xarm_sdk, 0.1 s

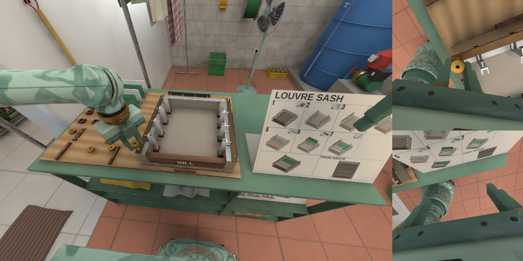R 401 -364 1058, -1 -1 -100, -1 -100 1, 110. L 421 231 891, 0 0 -100, 82 -57 0, 24. Base. Head 5 50. Camera 197 7 1246, 64 6 -77, 9 -100 0
right.set_servo_cartesian([401.4, -363.6, 1058.2, 179.6, 0.4, -0.4])
right.set_gripper_position(850)
left.set_servo_cartesian([420.9, 230.8, 890.7, 179.9, 0.0, 55.2])
left.set_gripper_position(188)
base.move(0.0, 0.0, 0.0)
head.move(5.4, 49.9)

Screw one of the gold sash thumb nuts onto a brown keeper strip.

left.set_servo_cartesian([420.4, 230.1, 887.2, 179.9, 0.0, 55.2])
left.set_gripper_position(2)
